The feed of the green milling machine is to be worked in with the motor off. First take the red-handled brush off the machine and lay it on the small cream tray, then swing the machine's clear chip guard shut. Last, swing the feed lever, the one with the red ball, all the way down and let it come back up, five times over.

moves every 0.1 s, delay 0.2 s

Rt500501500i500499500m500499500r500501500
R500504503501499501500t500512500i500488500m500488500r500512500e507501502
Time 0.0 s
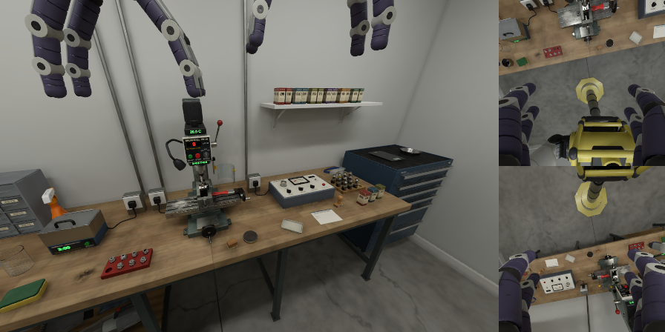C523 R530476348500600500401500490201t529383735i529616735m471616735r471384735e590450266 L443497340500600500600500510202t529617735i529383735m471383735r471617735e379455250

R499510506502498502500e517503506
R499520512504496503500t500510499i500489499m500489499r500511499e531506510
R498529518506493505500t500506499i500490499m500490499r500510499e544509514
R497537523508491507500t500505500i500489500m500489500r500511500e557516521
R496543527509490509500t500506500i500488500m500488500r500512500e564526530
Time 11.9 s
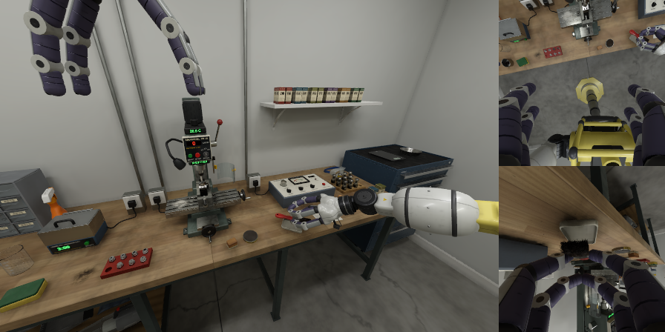C523 R558649425425552540453500412029t530472734i529526734m471510730r471490730e688567302 L443496340500600500599500510202t529617735i529383735m471383735r471617735e380455250

R500509500
R499508499t500515495i500478492m500488495r500512495
Rt500505499i500492498m500496499r500504499
R500501500t500499500i500501500m500501500r500499500
Rt500497500i500503500m500503500r500497500
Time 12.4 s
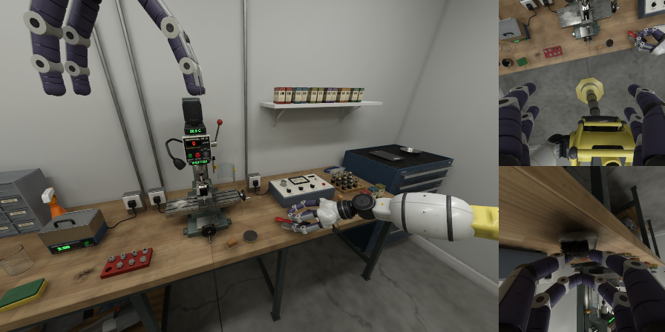C523 R557654424425552540453500412029t530471734i529527734m471510730r471489730e687570302 L443496340500600500600500510202t529617735i529383735m471383735r471617735e380455250

Rt500495500i500505500m500505500r500495500
Rt500489499i500511499m500520502r500481502
Rt500492500i500508500m500522503r500479503
Rt500498500m500518503r500483503
Rm500509502r500491502
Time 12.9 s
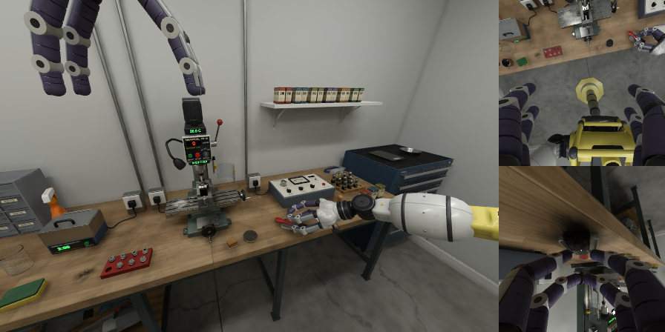C523 R557654425425552540453500412047t530462734i529535734m471523732r471477731e687569302 L443496340500600500599500510202t529617735i529383735m471383735r471617735e380455250

Rm500504501
Rm500503501r500497501
hold
hold
R502493499
R505485497t500505500i500496500m500495500r500505500
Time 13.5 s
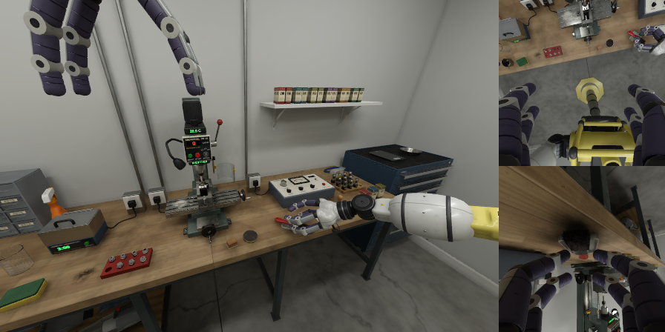C523 R557654424425552540453500412049t530462734i529538734m471537735r471463734e687569302 L443496340500600500599500510202t529617735i529383735m471383735r471617735e380455250

R510473494503499499500
R515464492506498498500t500505500i500496500m500495500r500505500
R521460490510495497500t500505500i500496500m500495500r500505500
R523460488514493496500t500505500i500496500m500495500r500505500
R518462492516492496500t500505500i500496500m500495500r500505500
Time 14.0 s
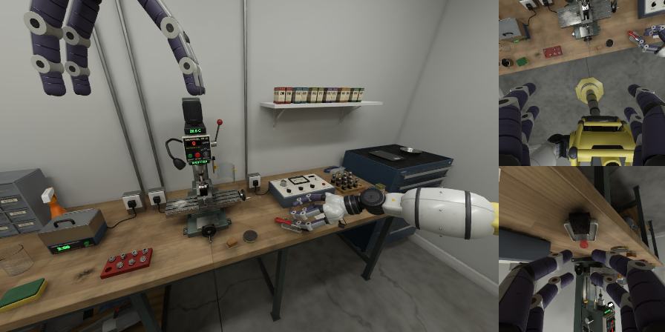C523 R564639421425550543455509411038t530469734i529533734m471531735r471469734e694564293 L443496340500600500599500510202t529617735i529383735m471383735r471617735e380455250

R507466498516492496500t500504500i500496500m500495500r500505500e510501484
R491474508516493496500t500504500i500496500m500495500r500505500e499501502
R476479517517493497500t500504500i500496500m500495500r500505500e491504515
R465486524516493497500t500504500i500496500m500495500r500505500
R459488529516493496500t500504500i500496500m500495500r500505500
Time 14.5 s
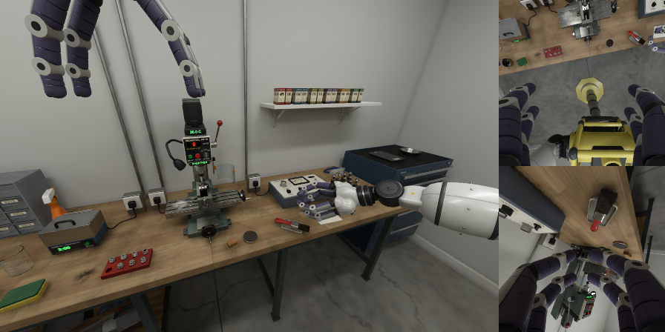C523 R564623422423543547470540414025t530476734i529527734m471524735r471476734e696565289 L443497340500600500599500510202t529617735i529383735m471383735r471617735e379455250

R456487531517493496500t500504500i500496500m500495500r500505500
R456488530517494496500t500504500i500496500m500495500r500505500
R456489530517494497500t500504500i500496500m500495500r500505500
R456489530517494497500t500504500i500496500m500495500r500505500
R456489531518495497500t500504500i500496500m500495500r500505500
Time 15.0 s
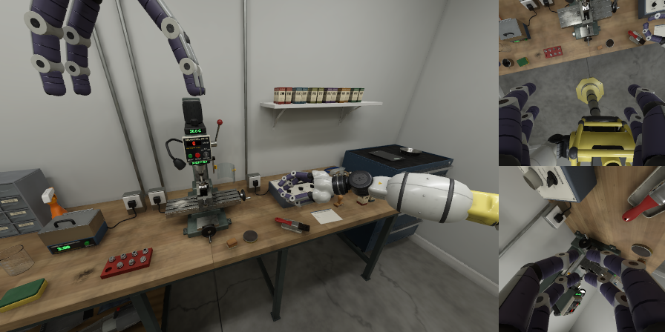C523 R541615439419536547487567427013t530483734i529521734m471516735r471484735e682570308 L443496340500600500600500510202t529617735i529383735m471383735r471617735e380455250

R456488531518495497500t500504500i500496500m500495500r500505500
R456488530517495497500t500504500i500496500m500495500r500504500
R456489531517495497500t500504501i500496501r500503500
R455488531518495497500t500503500i500496500
R455488531518495497500t500502500i500495500e454520527
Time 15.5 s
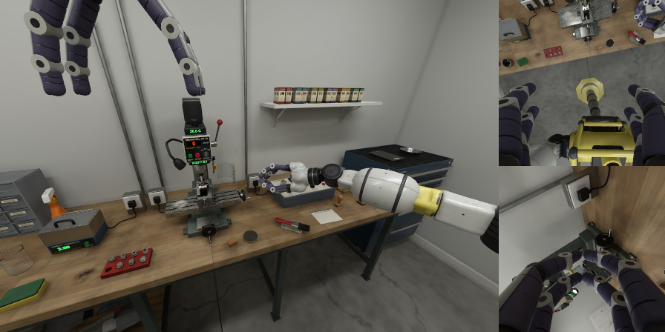C523 R517608455415527546501587450001t530489735i529515735m471511736r471488735e662581326 L443496340500600500600500510202t529617735i529383735m471383735r471617735e380455250

R456488532517495497500i500498500r500503499
R456488532517495497500t500506498i500492497m500490496r500510496
R456490530517496497500t500504498i500496498m500494497r500506497
R458491527516496497500t500503499r500506498
R463492513512498498500
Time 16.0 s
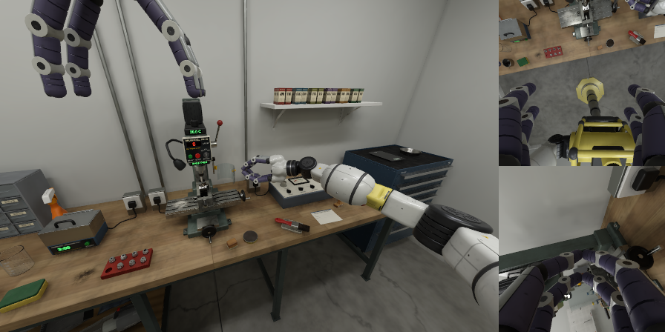C523 R493602472411520541513597481000t530491735i529513735m471510735r471489735e634592340 L443497340500600500600500510202t529617735i529383735m471383735r471617735e380455250

R468496499507500499500t500503499r500506498
R477498490t500503499m500495498r500505498
R486500489
R493501493t500502499
Ri500497499r500504498
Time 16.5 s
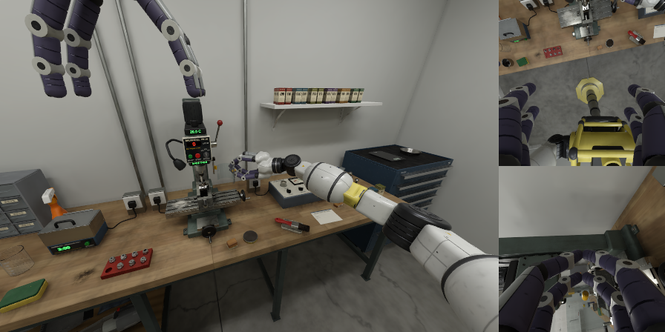C523 R478599472410518540516598493000t530491735i529513735m471511735r471489735e623593343 L443497340500600500600500510202t529617735i529383735m471383735r471617735e379455250

Rm500496498
hold
R500500499i500497498
R500500494r500504498
R500500489500501500500
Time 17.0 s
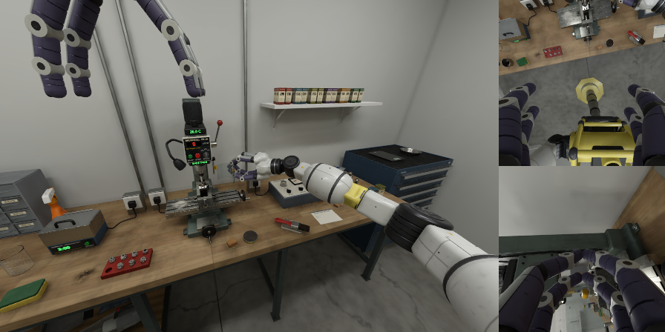C523 R477599471410517541516598493000t530491735i529513735m471511735r471489735e623593343 L443497340500600500599500510202t529617735i529383735m471383735r471617735e379455250

R503499484501503500500
R504499479500505500500t500502499m500496498
R504499473500506500500
R502499471500506499500
R500500475500505499500
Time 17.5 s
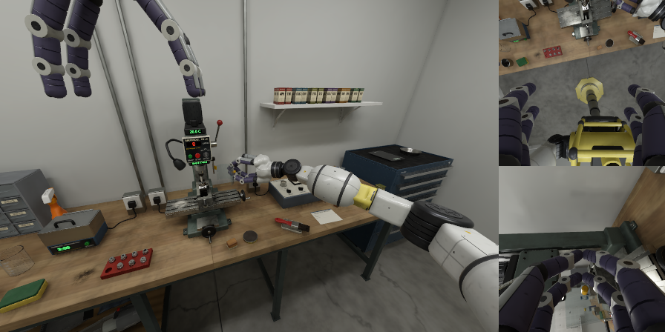C523 R478599462414517548514599492000t530491734i529514734m471511735r471489735e636586340 L443497340500600500599500510202t529617735i529383735m471383735r471617735e379455250

R498499480499504499500r500503498
R498500484499503499500
R499500485499503498500
R496500482499504498500e487442497
R492500478499506498500t500501499m500497499e481443497
